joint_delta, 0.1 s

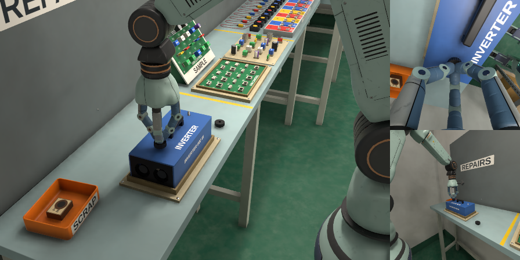R joints -6 6 109 -2 54 -166, 406 44 115, -1 0 -100, -99 12 1, 0, tips 0 -8 145, 6 3 145, -6 3 145. Torso joints 148. Base. Camera 48 700 613, 33 -77 -54, -92 -39 0

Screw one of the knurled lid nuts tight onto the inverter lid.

R501508506501487559501t500498501i502502502m498502502 B500500500
